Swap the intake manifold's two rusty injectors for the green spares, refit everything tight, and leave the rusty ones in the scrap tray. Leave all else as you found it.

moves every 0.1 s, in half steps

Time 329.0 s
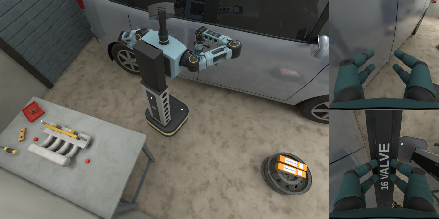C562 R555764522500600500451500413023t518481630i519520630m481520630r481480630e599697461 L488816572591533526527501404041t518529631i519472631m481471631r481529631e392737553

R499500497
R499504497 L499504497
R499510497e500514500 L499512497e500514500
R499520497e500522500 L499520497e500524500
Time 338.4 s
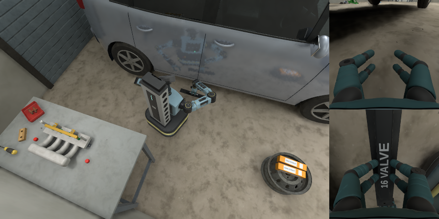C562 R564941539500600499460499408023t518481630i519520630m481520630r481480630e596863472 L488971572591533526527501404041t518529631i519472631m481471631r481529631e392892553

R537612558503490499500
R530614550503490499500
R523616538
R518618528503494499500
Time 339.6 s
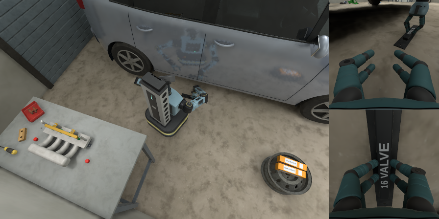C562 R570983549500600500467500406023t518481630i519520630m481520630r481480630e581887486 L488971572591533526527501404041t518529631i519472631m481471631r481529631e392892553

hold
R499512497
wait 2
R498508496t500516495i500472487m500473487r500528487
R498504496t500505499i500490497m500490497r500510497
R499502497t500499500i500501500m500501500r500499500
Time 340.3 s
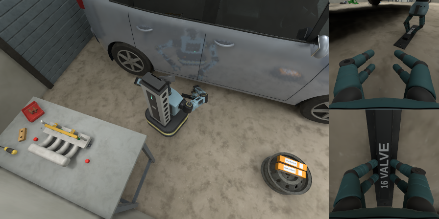C562 R570983549500600500467500406025t518479630i519521630m481521630r481480630e581887486 L488971572591533526527501404041t518529631i519472631m481471631r481529631e392892553

R499500497t500497500i500503500m500503500r500497500
Rt500496500i500505500m500505500r500495500
R499498497t500493500i500507500m500507500r500493500
R499486497i500506501m500506501
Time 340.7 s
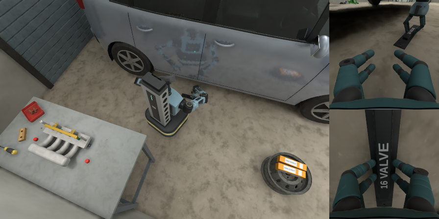C562 R570983549500600500467500406037t518473630i519526630m481526630r481474630e581887486 L488971572591533526527501404041t518529631i519472631m481471631r481529631e392892553

R499472497t500496501r500496501
R498448496
R495422492
R488398481
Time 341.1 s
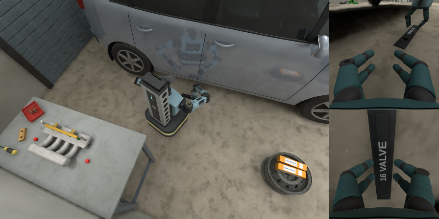C562 R570974548501600500467500406042t518471631i519529631m481529631r481471631e585882484 L488971572591533526527501404041t518529631i519472631m481471631r481529631e392892553

R482380472
R476370463499500502500
R473370460
R477392462
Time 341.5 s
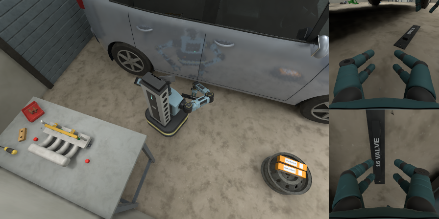C562 R566953542500600501467501406042t518471631i519529631m481529631r481471631e593871477 L488971572591532526527501404041t518529631i519472631m481471631r481529631e392892553

R481420469
R490452482
R494478491
hold
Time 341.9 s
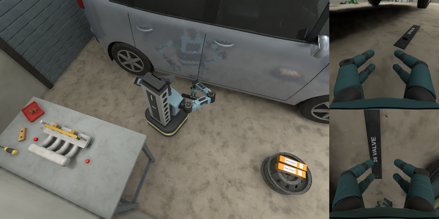C562 R564945539500600500467500406042t518471631i519529631m481529631r481471631e595865474 L488971572591533526527501404041t518529631i519472631m481471631r481529631e392892553

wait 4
R500498500
R499498502
hold
hold
hold
B500500497
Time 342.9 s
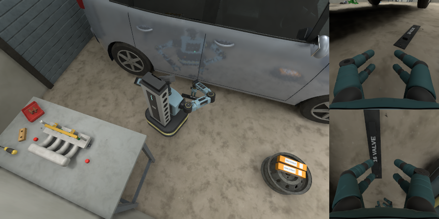C562 R564945539500600500467500406042t518471631i519529631m481529631r481471631e595865474 L488971572591533526527501404041t518529631i519472631m481471631r481529631e392892553

B501501488
B502503475
B502505462
B503506450
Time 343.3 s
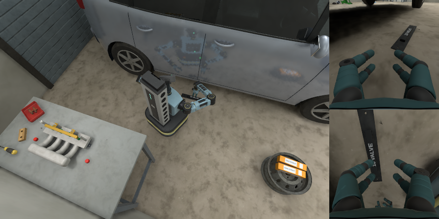C562 R569945533500600500459500409042t518471631i519529631m481529631r481471631e595865467 L496971572593533518519501402041t518529631i519472631m481471631r481529631e398892560

B504507440
B505508433
B505508428
B505508426
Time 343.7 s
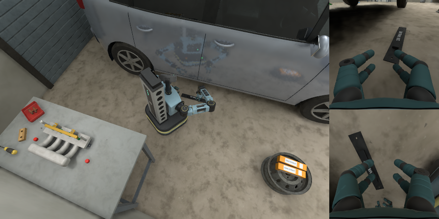C562 R580945516500600500441500419042t518471631i519529631m481529631r481471631e591865448 L517971570595533498498501400041t518529631i519472631m481471631r481529631e417892578

B505508425
B505508427
B504508432
B504507440
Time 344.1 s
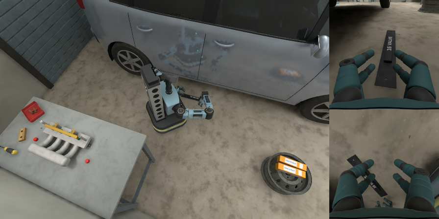C562 R587945497500600500425500434042t518471631i519529631m481529631r481471631e583865427 L536971563592533478477501403041t518529631i519472631m481471631r481529631e441892592

B503506448
B503505459
B502503471
B501501485
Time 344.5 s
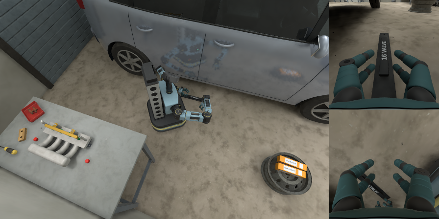C562 R589945487500600500418500443042t518471631i519529631m481529631r481471631e576865416 L546971557589533468466501406041t518529631i519472631m481471631r481529631e457892598

hold
hold
hold
hold
L500508500
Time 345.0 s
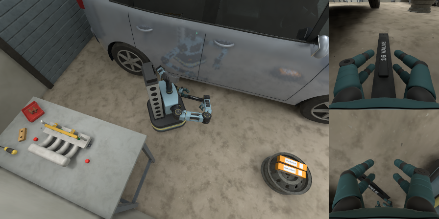C562 R589945486500600500418500443042t518471631i519529631m481529631r481471631e576865415 L546971557589533468466501406041t518529631i519472631m481471631r481529631e458892598

L500520500
L502532501
L502536501
L502534501499498502500
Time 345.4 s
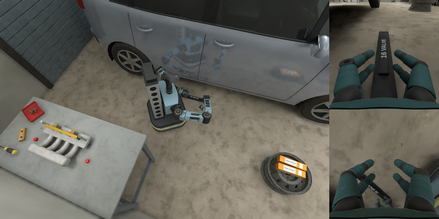C562 R589945487500600500418500443042t518471631i519529631m481529631r481471631e576865415 L546976557589532468466501406041t518529631i519472631m481471631r481529631e458896596

L502528501
L499522502
L497516501500500500500t500494500i500506500m500506500r500494500
L500508500t500488500i500512500m500512500r500488500
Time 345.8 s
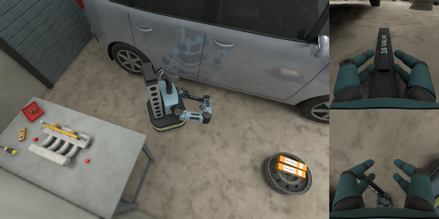C562 R589945487500600500418500443042t518471631i519529631m481529631r481471631e576865415 L546980557589533468467500406039t518528631i519473631m481472631r481528631e459899594

Lt500488500i500512500m500512500r500488500
Lt500496499i500506499m500506499r500494499
L500500500t500492496i500515494m500516494r500483493
Lt500484492i500526486m500530485r500470485
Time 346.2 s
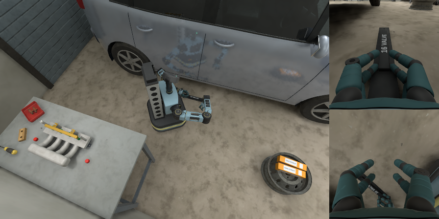C562 R589945487500600500418500443042t518471631i519529631m481529631r481471631e576865415 L546981558589533468467500406015t518517630i519485630m481479631r481521631e459899594

Lt500479489i500531480m500537478r500463478
Lt500486493i500521487
Lt500494497i500509495m500529485r500471485
Lt500501500i500499500m500520491r500480491
Lt500508503i500491504m500511496r500489496
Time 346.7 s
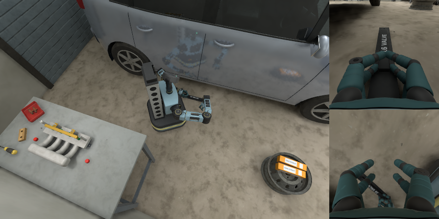C562 R589945487500600500418500443042t518471631i519529631m481529631r481471631e576865415 L546981558589533468467500406000t518509626i519496624m481480631r481520631e459899594

Lt500512504i500484506m500503499r500497499
Lt500506502i500492503m500510497r500490497
Lt500491497i500511495m500524490r500475490
Lt500479490i500528483m500537480r500463480
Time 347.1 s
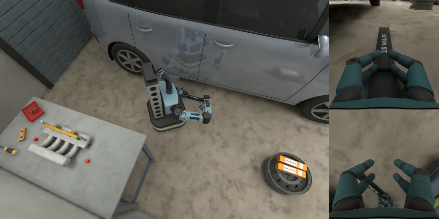C562 R589945487500600500418500443042t518471631i519529631m481529631r481471631e576865415 L546981558589533468467500406002t518511627i519493626m481480631r481520631e459899594

Lm500537479r500463479
Lt500490494i500516489
Lt500496498i500507496m500529486r500471486
Lt500502501i500499501m500521492r500480492
Lt500508503i500490504m500511496r500489496
Lt500512504i500483506m500503499r500497499
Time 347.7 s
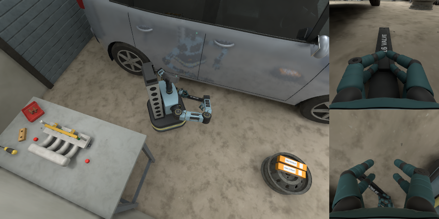C562 R589945487500600500418500443042t518471631i519529631m481529631r481471631e576865415 L546981558589533468467500406004t518513628i519493626m481479631r481520631e459899594

Lt500506502i500491503m500510497r500490497
Lt500492497i500511495m500525490r500476490
Lt500479490i500528483m500537480r500463480
Li500526484m500537479r500463479
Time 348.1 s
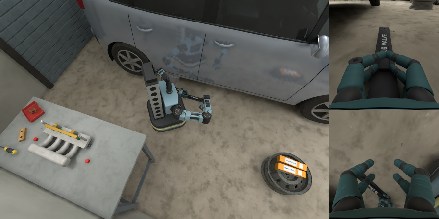C562 R589945487500600500418500443042t518471631i519529631m481529631r481471631e576865415 L546981558589533468467500406000t518508626i519498623m481480631r481520631e459899594

Lt500490494i500515490
Lt500496499i500506497m500529486r500471486
Lt500502501i500498501m500520492r500480492
Lt500508504i500489505m500511497r500489497
Lt500512504i500483506m500503499r500497499
Lt500506502i500491504m500510497r500490497
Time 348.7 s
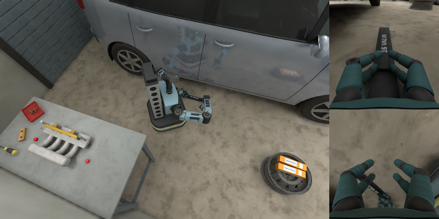C562 R589945487500600500418500443042t518471631i519529631m481529631r481471631e576865415 L546981558589533468467500406015t518518629i519487628m481479631r481521631e459899594

Lt500491496i500511494m500525489r500475489
Lt500479489i500528483m500537479r500463479
Lt500482491i500526484m500537479r500463479
Lt500491495i500515491
Lt500497499i500507497m500529486r500471486
Lt500503502i500498502m500520492r500480492
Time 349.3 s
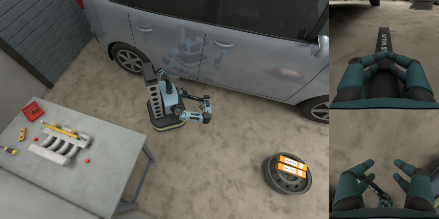C562 R589945487500600500418500443042t518471631i519529631m481529631r481471631e576865415 L546981558589533468467500406000t519508625i519498623m481480630r481520630e459899594

Lt500509504i500489505m500511497r500489497
Lt500512504i500483506m500503499r500497499
Lt500506502i500491503m500510497r500490497
Lt500491496i500511494m500525489r500475489
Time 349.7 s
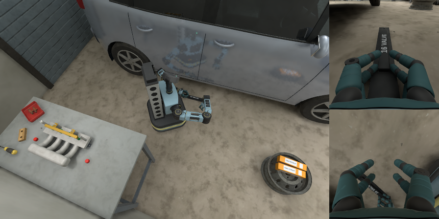C562 R589945487500600500418500443042t518471631i519529631m481529631r481471631e576865415 L546981558589533468467500406017t518519629i519485628m481479631r481521631e459899594

Lt500479490i500528484m500537480r500463480
Li500526485m500537479r500463479
Lt500490495i500515491
Lt500496499i500506497m500529486r500471486
Lt500502502i500498502m500521492r500480492
Lt500508504i500489505m500511497r500489497
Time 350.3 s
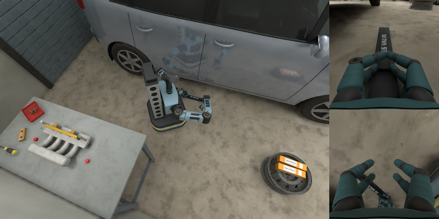C562 R589945487500600500418500443042t518471631i519529631m481529631r481471631e576865415 L546981558589533468467500406000t518509626i519497623m481480631r481520631e459899594

Lt500512504i500483506m500503499r500497499
Lt500506502i500491503m500510497r500490497
Lt500491496i500511495m500525490r500475490
Lt500479489i500528483m500537479r500463479
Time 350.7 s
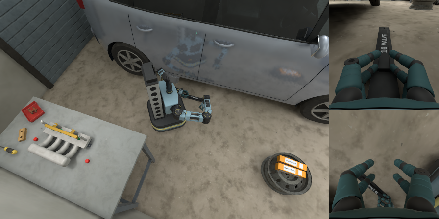C562 R589945487500600500418500443042t518471631i519529631m481529631r481471631e576865415 L546981558589533468467500406011t518516629i519488627m481479631r481520631e459899594

Lm500537479r500463479
Lt500490495i500515490
Lt500497499i500506497m500529486r500471486
Lt500503502i500498502m500521492r500480492
Lt500509503i500489505m500511496r500489496
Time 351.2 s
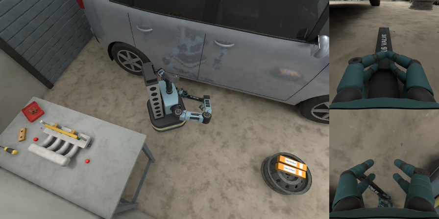C562 R589945487500600500418500443042t518471631i519529631m481529631r481471631e576865415 L546981558589533468467500406000t518510627i519496624m481480631r481520631e459899594

Lt500512504i500483506m500503499r500497499
Lt500505502i500493503m500511496r500489496
Lt500490496i500512494m500526489r500474489
Lt500479490i500529483m500537479r500463479
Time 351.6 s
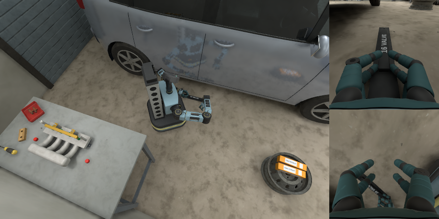C562 R589945487500600500418500443042t518471631i519529631m481529631r481471631e576865415 L546981558589533468467500406002t518511627i519493625m481480630r481520631e459899594

Li500525485
Lt500491495i500514491m500536480r500464480
Lt500497499i500505498m500527487r500472487
Lt500504502i500496502m500519493r500481493
Lt500510504i500487505m500509497r500491497
Lt500512504i500483506m500503499r500497499
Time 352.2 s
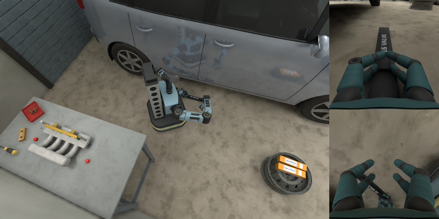C562 R589945487500600500418500443042t518471631i519529631m481529631r481471631e576865415 L546981558589533468467500406002t518513627i519494625m481479631r481520631e459899594

Lt500503501i500495502m500513496r500487496
Lt500488495i500515493m500527488r500473488
Lt500478490i500529483m500537479r500463479
Li500524485
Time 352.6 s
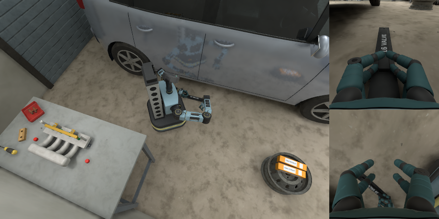C562 R589945487500600500418500443042t518471631i519529631m481529631r481471631e576865415 L546981558589533468467500406000t518508625i519497623m481480630r481520631e459899594

Lt500493496i500511493m500533482r500467482
Lt500499500i500502499m500525489r500475489
Lt500505502i500494503m500516494r500484494
Lt500511504i500485506m500506498r500494498
Lt500511504i500485506m500505499r500495499
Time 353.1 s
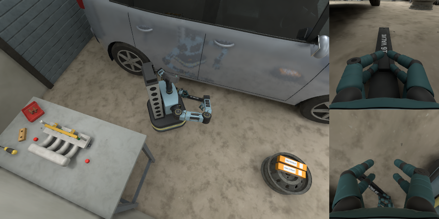C562 R589945487500600500418500443042t518471631i519529631m481529631r481471631e576865415 L546981558589533468467500406010t518516628i519490627m481479630r481521631e459899594

Lt500497499i500503498m500520492r500480492
Lt500483492i500523487m500533483r500467483
Lt500480490i500528483m500537479r500463479
Lt500487494i500519489m500536480
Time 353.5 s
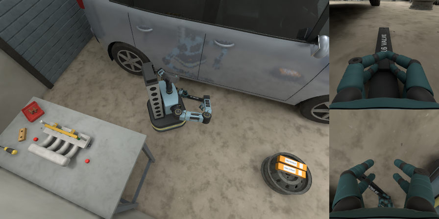C562 R589945487500600500418500443042t518471631i519529631m481529631r481471631e576865415 L546981558589533468467500406000t518509626i519498623m481480630r481520630e459899594

Lt500495498i500508496m500531485r500469485
Lt500501501i500500501m500522491r500478491
Lt500507503i500491504m500513496r500487496
Lt500512504i500482506m500503499r500497499
Lt500508503i500487505m500506498r500493498
Lt500494498i500507497m500522492r500478492
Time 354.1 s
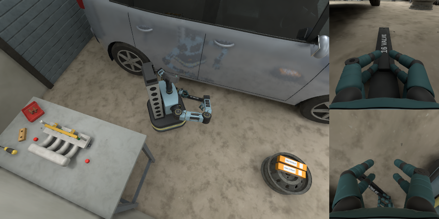C562 R589945487500600500418500443042t518471631i519529631m481529631r481471631e576865415 L546981558589533468467500406017t518519629i519485628m481479631r481521631e459899594

Lt500481491i500526485m500535482r500465482
Lt500480490i500528483m500537479r500463479
Lt500488494i500518489
Lt500496498i500506497m500528486r500471486
Lt500503502i500498502m500519493r500480492
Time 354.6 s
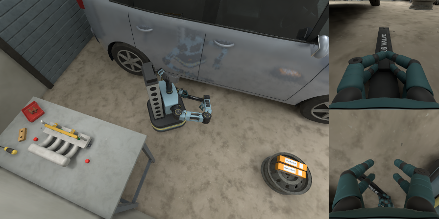C562 R589945487500600500418500443042t518471631i519529631m481529631r481471631e576865415 L546981558589533468467500406000t518508625i519498623m481480630r481520631e459899594

Lt500509504i500489505m500510497r500490497
Lt500512504i500483506m500503499r500497499
Lt500507502i500489504m500506498r500493498
Lt500493497i500509496m500522491r500478491
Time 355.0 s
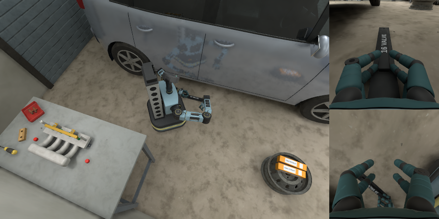C562 R589945487500600500418500443042t518471631i519529631m481529631r481471631e576865415 L546981558589533468467500406018t518519630i519485628m481479631r481521631e459899594

Lt500480491i500527485m500535482r500465482
Lt500480490i500528483m500537479r500463479
Lt500489494i500516490m500536480r500464480
Lt500497499i500506497m500527487r500472487
Lt500503502i500497502m500519493r500481493
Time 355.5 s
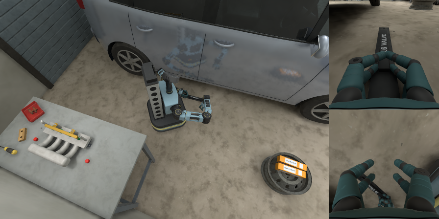C562 R589945487500600500418500443042t518471631i519529631m481529631r481471631e576865415 L546981558589533468467500406000t518508625i519498623m481480630r481520631e459899594

Lt500509504i500488505m500509497r500491497
Lt500512504i500483506m500503499r500497499
Lt500503501i500495502m500513496r500487496
Lt500489495i500515493m500527488r500473488
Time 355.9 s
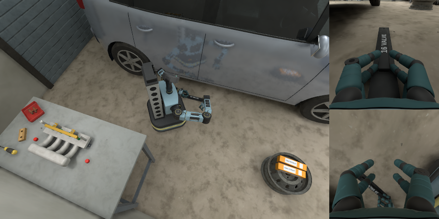C562 R589945487500600500418500443042t518471631i519529631m481529631r481471631e576865415 L546981558589533468467500406016t518518630i519486628m481479631r481521631e459899594

Lt500479490i500529483m500537480r500463479
Li500524485r500463479
Lt500491495i500514491r500464480
Lt500497499i500505497m500527487r500472487
Lt500503502i500496502m500518493r500481493
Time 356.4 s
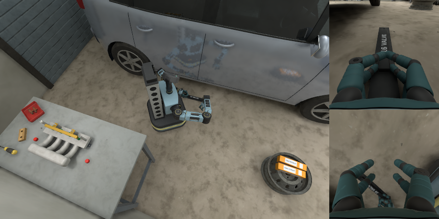C562 R589945487500600500418500443042t518471631i519529631m481529631r481471631e576865415 L546981558589533468467500406000t518509626i519498623m481480630r481520631e459899594

Lt500509503i500487505m500509497r500491497
Lt500512504i500483506m500503499r500497499
Lt500503501i500495502m500513496r500487496
Lt500489495i500515492m500527488r500473488
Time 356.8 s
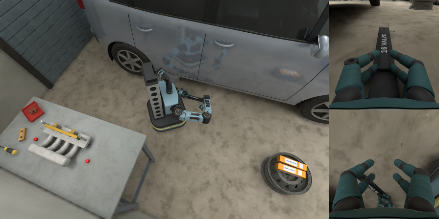C562 R589945487500600500418500443042t518471631i519529631m481529631r481471631e576865415 L546981558589533468467500406014t518517629i519486628m481479630r481521631e459899594

Lt500479490i500529483m500537479r500463479
Li500524486r500463479
Lt500491496i500513492m500535481r500464480
Lt500497499i500504498m500527487r500472487
Lt500503502i500496502m500518493r500481493
Lt500509504i500487506m500509498r500491498
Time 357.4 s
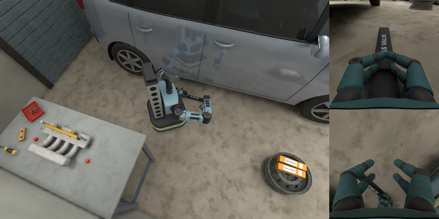C562 R589945487500600500418500443042t518471631i519529631m481529631r481471631e576865415 L546981558589533468467500406000t518510626i519497623m481480630r481520631e459899594

Lt500512504i500483506m500503499r500497499
Lt500503501i500495502m500513496r500487496
Lt500489495i500515492m500527488r500473487
Lt500479490i500529483m500537479r500462479
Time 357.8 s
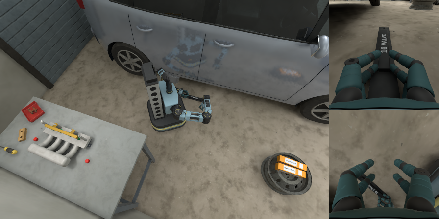C562 R589945487500600500418500443042t518471631i519529631m481529631r481471631e576865415 L546981558589533468467500406008t518514628i519490626m481480631r481520631e459899594

Li500524486r500463479
Lt500491495i500513492m500535480r500464480
Lt500497499i500504498m500528487r500473487
Lt500503502i500496502m500519493r500481493
Lt500510504i500487505m500509497r500491497
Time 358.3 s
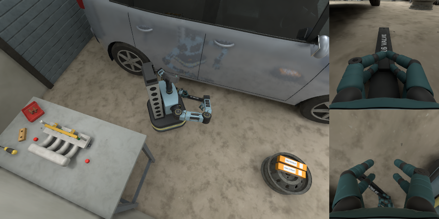C562 R589945487500600500418500443042t518471631i519529631m481529631r481471631e576865415 L546981558589533468467500406000t518510627i519496624m481480631r481520631e459899594

Lt500512504i500483506m500503499r500497499
Lt500503501i500495503m500513496r500487496
Lt500488495i500515493m500527488r500473488
Lt500479489i500529483m500537479r500463479
